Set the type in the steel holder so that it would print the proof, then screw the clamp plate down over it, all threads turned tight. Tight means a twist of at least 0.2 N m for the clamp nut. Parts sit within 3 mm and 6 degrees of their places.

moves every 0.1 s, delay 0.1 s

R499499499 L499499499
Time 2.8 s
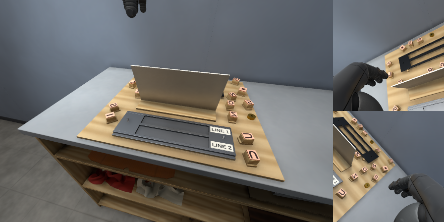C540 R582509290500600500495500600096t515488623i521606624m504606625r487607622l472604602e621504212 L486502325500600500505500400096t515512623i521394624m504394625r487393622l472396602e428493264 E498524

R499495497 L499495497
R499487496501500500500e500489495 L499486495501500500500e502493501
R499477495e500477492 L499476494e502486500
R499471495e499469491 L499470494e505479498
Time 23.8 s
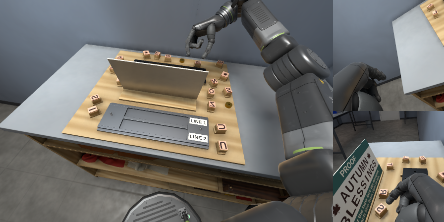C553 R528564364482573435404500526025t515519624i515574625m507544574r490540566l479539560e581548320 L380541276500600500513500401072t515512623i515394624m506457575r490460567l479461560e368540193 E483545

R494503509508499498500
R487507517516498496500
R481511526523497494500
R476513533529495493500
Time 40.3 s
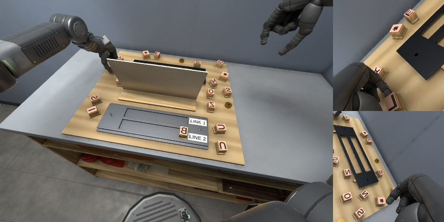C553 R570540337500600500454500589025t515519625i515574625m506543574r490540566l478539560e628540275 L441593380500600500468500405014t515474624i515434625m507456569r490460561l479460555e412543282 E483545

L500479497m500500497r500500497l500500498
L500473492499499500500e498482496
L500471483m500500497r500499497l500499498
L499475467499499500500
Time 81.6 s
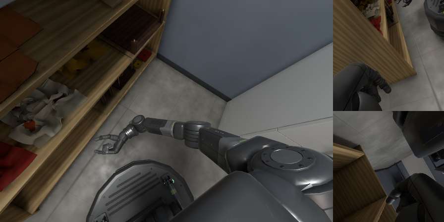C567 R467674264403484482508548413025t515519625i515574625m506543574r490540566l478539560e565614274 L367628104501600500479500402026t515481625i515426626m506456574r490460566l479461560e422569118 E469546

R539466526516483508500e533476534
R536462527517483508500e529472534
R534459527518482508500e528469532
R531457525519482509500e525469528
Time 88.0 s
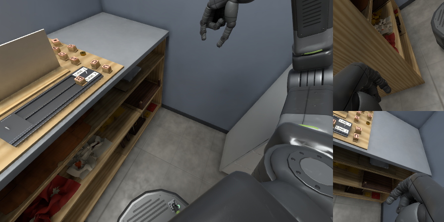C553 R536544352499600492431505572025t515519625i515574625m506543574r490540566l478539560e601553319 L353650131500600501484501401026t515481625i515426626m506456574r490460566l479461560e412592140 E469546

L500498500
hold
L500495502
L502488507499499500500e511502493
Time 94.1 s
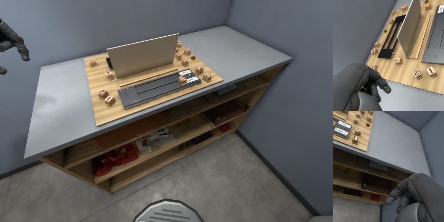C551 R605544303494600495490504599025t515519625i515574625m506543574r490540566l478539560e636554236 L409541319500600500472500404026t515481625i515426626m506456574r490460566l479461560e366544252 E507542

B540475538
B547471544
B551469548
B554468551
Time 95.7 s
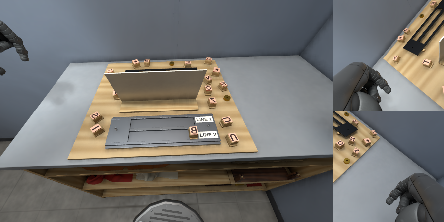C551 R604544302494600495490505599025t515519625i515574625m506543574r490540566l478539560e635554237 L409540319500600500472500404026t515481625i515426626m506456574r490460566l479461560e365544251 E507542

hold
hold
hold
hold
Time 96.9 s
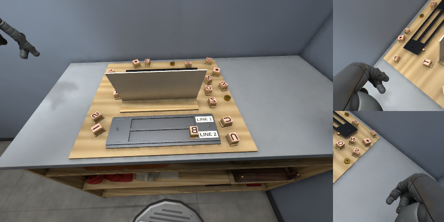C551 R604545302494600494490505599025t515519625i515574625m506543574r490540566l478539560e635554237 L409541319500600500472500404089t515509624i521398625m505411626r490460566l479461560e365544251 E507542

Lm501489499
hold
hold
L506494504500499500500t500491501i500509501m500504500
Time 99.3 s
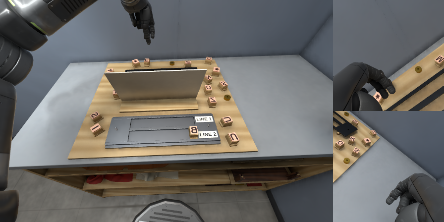C551 R604545302494600494490505599025t515519625i515574625m506543574r490540566l478539560e635554236 L483553376509600499496499400028t515475625i523432625m506432625r490460566l478461560e417529305 E507542

L515549512501496498500
L509550508500496498500
L506546504500496499500e504520504
L503537501501497499500e500515502
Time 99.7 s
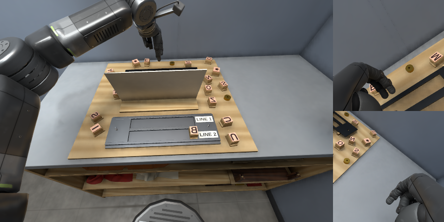C551 R604544302494600494490505599025t515519625i515574625m506543574r490540566l478539560e635554236 L490574381511599500502500400028t515475624i523432625m506432625r490460566l478461560e422539308 E507542

L501524500501498499500
L498513499
hold
hold
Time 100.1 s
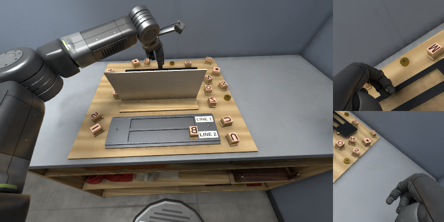C551 R604544302494600494490505599025t515519625i515574625m506543574r490540566l478539560e635554236 L490583381512599501505500400028t515475624i523432625m506432625r490460566l478461560e422544309 E507542

hold
hold
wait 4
Le500494499
Le500485498
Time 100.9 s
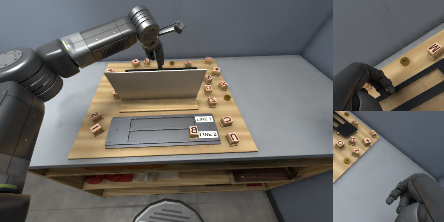C551 R604545302494600494490505599025t515519625i515574625m506543574r490540566l478539560e635554236 L490583381512599501505500400028t515475624i523432625m506432625r490460566l478461560e422544309 E507542

Le501476497
Le502474496
Le503476496
Le504476495
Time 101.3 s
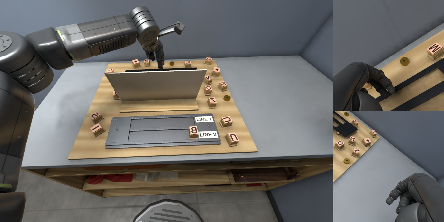C551 R604545302494600494490505599025t515519625i515574625m506543574r490540566l478539560e635554236 L490583381512599501505500400028t515475624i523432625m506432625r490460566l478461560e422534308 E507542

Le506476495
Le507476495
hold
hold
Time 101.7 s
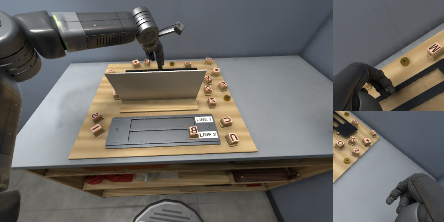C551 R604545302494600494490505599025t515519625i515574625m506543574r490540566l478539560e635554236 L490583381512599501505500400028t515475624i523432625m506432625r490460566l478461560e424526306 E507542

L498499499
hold
hold
hold
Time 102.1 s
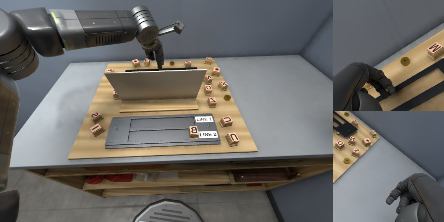C551 R604545302494600494490505599025t515519625i515574625m506543574r490540566l478539560e635554236 L490583381512599501505500400028t515475624i523432625m506432625r490460566l478461560e424525306 E507542

L500507499
L500516499e503504502
L499522498
L499520499
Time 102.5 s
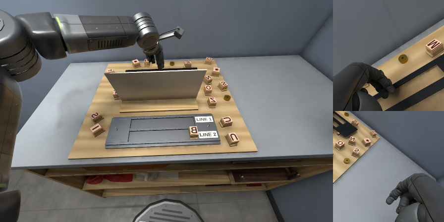C551 R604545302494600494490505599025t515519625i515574625m506543574r490540566l478539560e635554236 L490589381512599501505500400028t515475624i523432625m506432625r490460566l478461560e425527306 E507542

L498517499
L499513499
L499508499
L499504499
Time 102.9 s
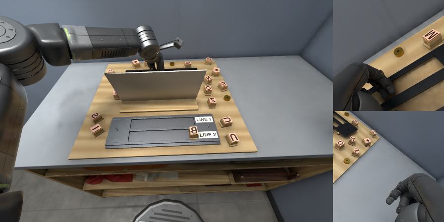C551 R604545302494600494490505599025t515519625i515574625m506543574r490540566l478539560e635554236 L490595381512599501505500400028t515475624i523432625m506432625r490460566l478461560e425530307 E507542

L499501499
hold
hold
Lt500494500i500505500m500505500
hold
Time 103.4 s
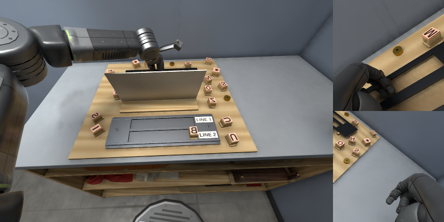C551 R604545302494600494490505599025t515519625i515574625m506543574r490540566l478539560e635554236 L490596381512599501505500400026t515474625i523433625m506433625r490460566l478461560e425530307 E507542

Lt500495500i500505500m500505500
Lt500495500i500505500m500505500
Lt500496500i500505500m500505500
L499499499t500495500i500500499m500500499
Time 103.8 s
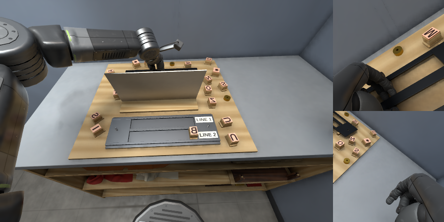C551 R604545302494600494490505599025t515519625i515574625m506543574r490540566l478539560e635554236 L490596381512599501505500400015t515468625i524438626m506438626r490460566l478461560e425530307 E507542

Lt500492497i499503498m500503498l501500499
Lt502478491i498510496m500510495r500500497l501500497
Lt504468484i497518494m499517492
Lt504466483i497519493m499518491r500500497l501500497
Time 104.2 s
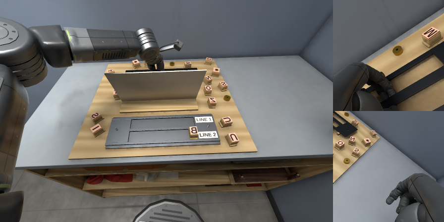C551 R604545302494600494490505599025t515519625i515574625m506543574r490540566l478539560e635554236 L490596381512599501505500400011t515465624i523439625m507439625r490460564l479461558e425530307 E507542

Lr500500497l501500497
Lr500500497
L499497499r500500497l500500498
L499496499r500500497l500500498
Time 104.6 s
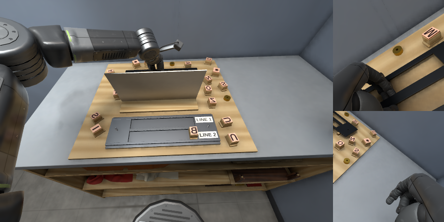C551 R604545302494600494490505599025t515519625i515574625m506543574r490540566l478539560e635554236 L490596381512599501505500400010t515465624i522439625m508439625r490460560l479461554e425530307 E507542

L499494499
L499491499r500499498l500499498
L499490499
L499489499
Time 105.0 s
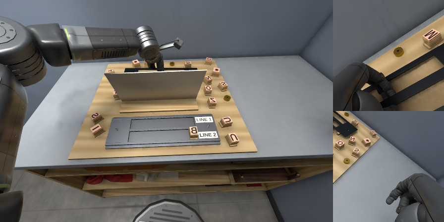C551 R604545302494600494490505599025t515519625i515574625m506543574r490540566l478539560e635554236 L490594381512599501505500400010t515465624i522439625m508440625r490459558l479460552e424529307 E507542

L499488499r499499499l500499499
L499487500
L499490499
L499494499r500499499l500499499
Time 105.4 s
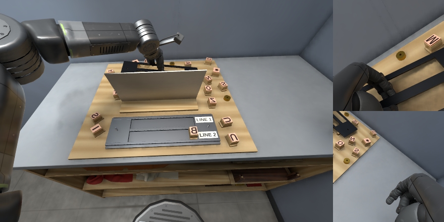C551 R604545302494600494490505599025t515519625i515574625m506543574r490540566l478539560e635554236 L490590381512599501505500400002t515459622i522440625m507445622r490459557l478459551e424528307 E507542

Lt503479489i498518493m498509497
Li499516493r500498499
L499498499t504478489i499515494m499509496
L499497499t504475486i499513495m500509495
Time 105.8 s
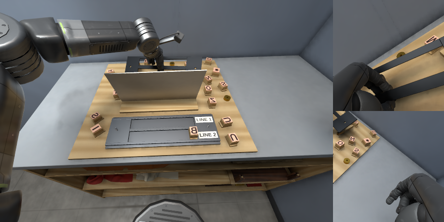C551 R604545302494600494490505599025t515519625i515574625m506543574r490540566l478539560e635554236 L490590381512599501505500400000t516454620i523447623m505450621r490457556l478458550e424528306 E507542

L498494499t504475486
L498490499i497515494
L496486498e498492497
L494483497500499500500i497516493e498490496
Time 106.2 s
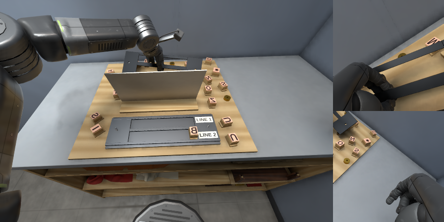C551 R604545302494600494490505599025t515519625i515574625m506543574r490540566l478539560e635554236 L490588381512599501505500400000t516453620i522445624m505451621r490457556l478458550e424527306 E507542

L490480496m500508496
L487477495500498500500
L482477494500497500500t503475486
L478477493500496500500t503475486
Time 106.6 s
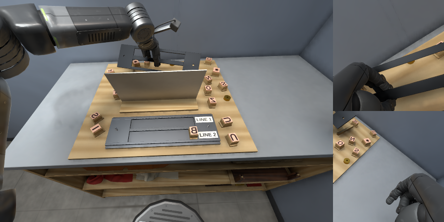C551 R604545302494600494490505599025t515519625i515574625m506543574r490540566l478539560e635554236 L486580380512599501507500400000t517453620i522445624m507451621r490457556l478458550e421523304 E507542

L474478492500495500500
L473480490500494500500e482489488
L472482490500493500500e482489487
L472484490500493500500e483491488
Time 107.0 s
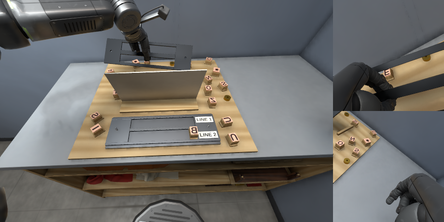C551 R604545302494600494490505599025t515519625i515574625m506543574r490540566l478539560e635554236 L474571376512599502516500401000t517453621i522445624m507451622r490457556l478458550e412518298 E507542

L473486491500493500500e483495489
L473488491500492500500t502475486e484494488
L473489491500492500500
L474489491500492500500
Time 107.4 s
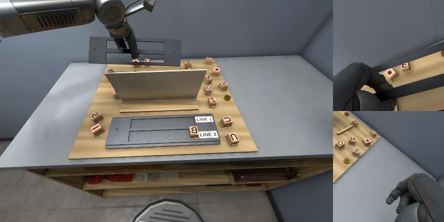C551 R604545302494600494490505599025t515519625i515574625m506543574r490540566l478539560e635554236 L465567373512599503525500403000t517453621i522445624m507451622r490457556l478458550e407516294 E507542

L474490491500492500500
L475492492500492500500m498509495
L475493492500492500500t502474485
L476493491500491500500
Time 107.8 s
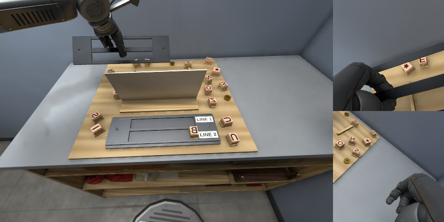C551 R604545302494600494490505599025t515519625i515574625m506543574r490540566l478539560e635554236 L455564370511599505536500407000t518453621i522445624m508451622r490457556l478458550e401515290 E507542

L476493491500491500500
L476494491500491500500e490497490
L476495492500491500500e490498490
L476495492500491500500e491497490
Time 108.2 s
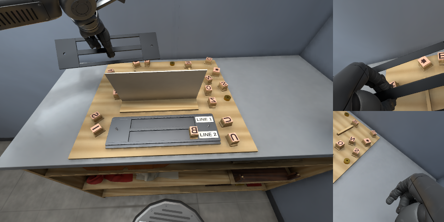C551 R604545302494600494490505599025t515519625i515574625m506543574r490540566l478539560e635554236 L445562366511599506548500412000t517453621i522445624m507451622r490457556l478458550e396515286 E507542

L476496492500492500500
L477496492500491500500
L477497491500491500500
L477497491500491500500
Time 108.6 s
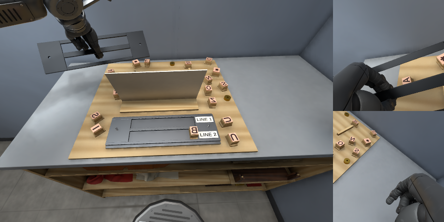C551 R604545302494600494490505599025t515519625i515574625m506543574r490540566l478539560e635554236 L435561363510599508560500420000t517453621i522445624m507451622r490457556l478458550e390515281 E507542

L477497492500491501500
L477498492500491501500
L477498492500492500500
L477498491500492500500
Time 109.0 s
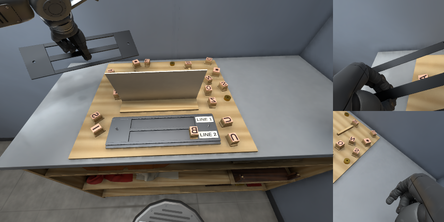C551 R604545302494600494490505599025t515519625i515574625m506543574r490540566l478539560e635554236 L426561360509599509569500427000t517453621i522445624m507451622r490457556l478458550e387516278 E507542

L476498491500491500500
L476499491500491500500
L476500492500491500500
L476501491500491500500e490510493
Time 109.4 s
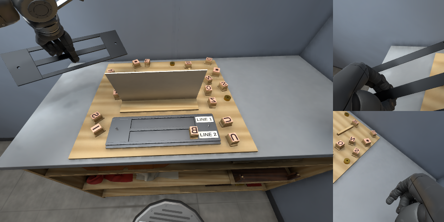C551 R604545302494600494490505599025t515519625i515574625m506543574r490540566l478539560e635554236 L415561357508599510578500438000t517453621i522445624m507451622r490457556l478458550e382519274 E507542

L476501491500492500500
L476501491500492500500
L475501491500492501500
L475502490500492501500
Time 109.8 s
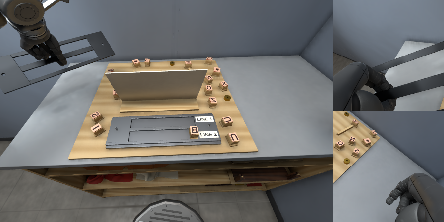C551 R604545302494600494490505599025t515519625i515574625m506543574r490540566l478539560e635554236 L407562354507599510584500446000t517453621i522445624m507451622r490457556l478458550e379522271 E507542

L474502490500492500500
L473503490500492500500
L472503490500492500500
L472504490500493500500i498516494
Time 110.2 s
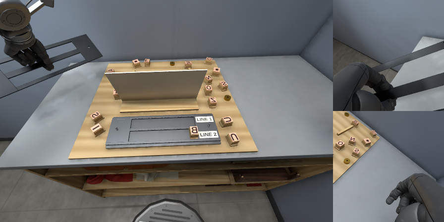C551 R604545302494600494490505599025t515519625i515574625m506543574r490540566l478539560e635554237 L394565350505599511590500457000t517453621i522445624m507451622r490457556l478458550e374527266 E507542

L470504489500493500500e490510486
L469505488500493501500e490510485
L470506488500494501500t502473484i496515494e490516487
L472506489500496500500
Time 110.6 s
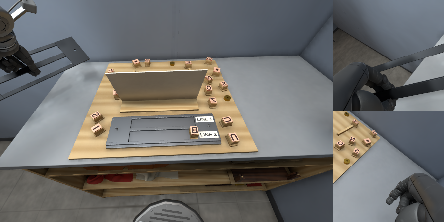C551 R604545302494600494490505599025t515519625i515574625m506543574r490540566l478539560e635554237 L383567346504599511594500465000t518452621i525446625m508451622r490457556l478458550e371531262 E507542

L474505490500497500500
L476503491500497500500
L480502491
L484502492
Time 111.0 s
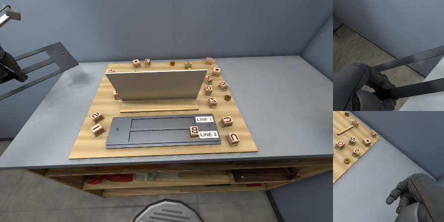C551 R605545302494600494490505599025t515519625i515574625m506543574r490540566l478539560e635554237 L372570342504599511595500470000t518452621i526446625m508451622r490457556l478458550e367538255 E507542

L488501495501500501500
L491500496
hold
L499498498
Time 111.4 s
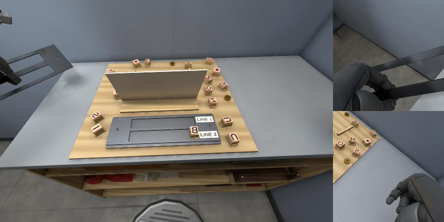C551 R605545302494600494490505599025t515519625i515574625m506543574r490540566l478539560e635554237 L368571340503599512595500470000t518452621i526446625m508451622r490457556l478458550e366540253 E507542

hold
hold
hold
hold
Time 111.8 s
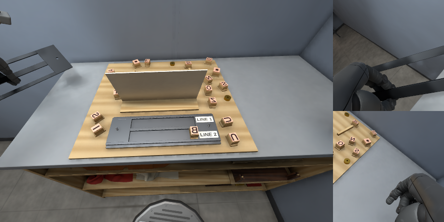C551 R604545302494600494490505599025t515519625i515574625m506543574r490540566l478539560e635554237 L368571340503599512595500470000t518452621i526446625m508451622r490457556l478458550e366541253 E507542

L502497500t503473484i494515494m498509496
hold
hold
Lt503472483i495517492
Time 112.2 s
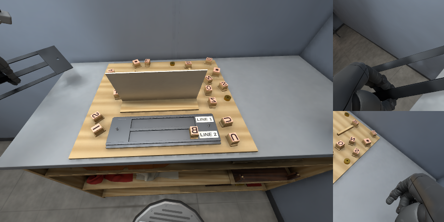C551 R604545302494600494490505599025t515519625i515574625m506543574r490540566l478539560e635554237 L368571340503599512595500470000t518452621i525445625m508452622r490457556l478458550e366540253 E507542

hold
hold
hold
Le499504501
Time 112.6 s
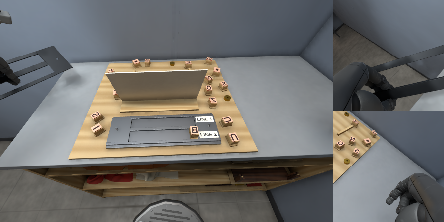C551 R604545302494600494490505599025t515519625i515574625m506543574r490540566l478539560e635554237 L368571340503599512595500470000t518452621i523445625m507452622r490457556l478458550e366540253 E507542

hold
Le499508503
hold
Re499501502 Le500509503
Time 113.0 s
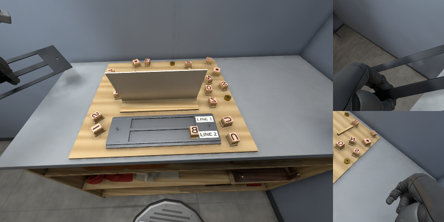C551 R604544302494600494490505599025t515519625i515574625m506543574r490540566l478539560e635553237 L368571340503599512595500470000t518452621i523445625m507452622r490457556l478458550e366542253 E507542

hold
Re500500499 L500499498e500508502
Re500501499 Le500509503
hold
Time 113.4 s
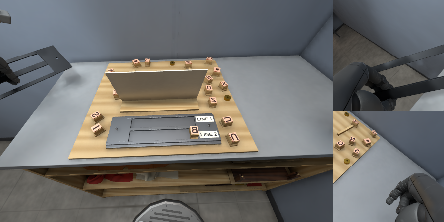C551 R604544302494600494490505599025t515519625i515574625m506543574r490540566l478539560e635554237 L368571340503599512595500470000t518452621i523445625m507452622r490457556l478458550e366545254 E507542

Re500500499 Le501507502
hold
Re500501500 Le501508503
hold
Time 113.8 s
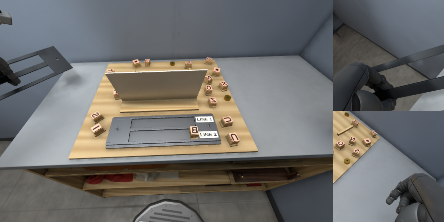C551 R604545302494600494490505599025t515519625i515574625m506543574r490540566l478539560e635554237 L368571340503599512595500470000t518452621i523445625m507452622r490457556l478458550e366548255 E507542

Le502509504
Re500498498 Le501511504
Le502512505
Le502510504
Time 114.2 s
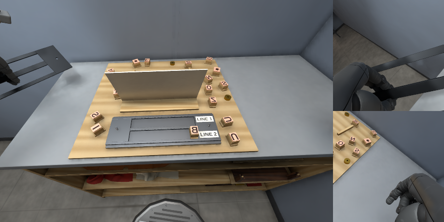C551 R604545302494600494490505599025t515519625i515574625m506543574r490540566l478539560e635554237 L368571340503599511595500470000t518452621i523445625m507452622r490457556l478458550e367552257 E507542

Le502511504
Le503512506
Le504515507
hold
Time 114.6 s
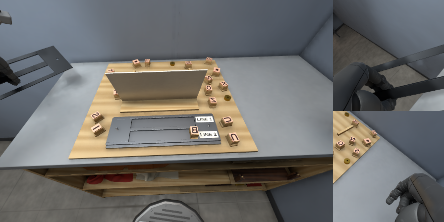C551 R604545302494600494490505599025t515519625i515574625m506543574r490540566l478539560e635554237 L368571340503599512595500470000t518452621i523445625m507452622r490457556l478458550e368557259 E507542

hold
hold
L497497499
L493497499
L487498498
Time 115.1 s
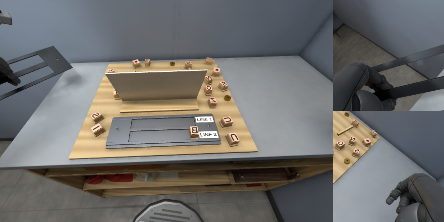C551 R604545302494600494490505599025t515519625i515574625m506543574r490540566l478539560e635554237 L367571340503599512595500470000t518452621i523445625m507452622r490457556l478458550e368559259 E507542

L484499498500499500500
L479499498
L475500498500499500500
L471501496500498500500t503471483i497517493
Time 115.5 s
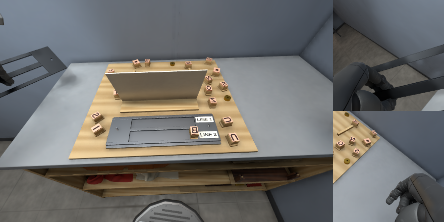C551 R605545302494600494490505599025t515519625i515574625m506543574r490540566l478539560e635554237 L361572340503599511596500471000t518452621i523445625m507452622r490457556l478458550e367558257 E507542

L468502495501497500500
L466504495501496501500
L466506494500495501500
L466509492500495500500
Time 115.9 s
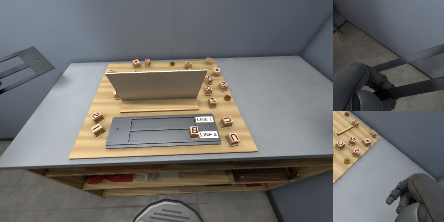C551 R605545302494600494490505599025t515519625i515574625m506543574r490540566l478539560e636554237 L346574338503599512597500475000t518452621i526446625m508451622r490457556l478458550e366556252 E507542

L467510491501495500500
L469511490501494501500
L471512489500493501500t503471482
L473513488500494500500
